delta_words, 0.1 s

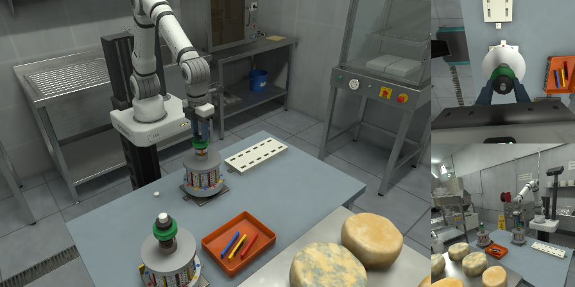R -72 532 884, 0 100 1, 67 1 -74, 39. Base. Camera 777, -2 54 84, 100 4 0

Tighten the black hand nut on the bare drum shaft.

R left 1 cw 30 close 10 B500500500
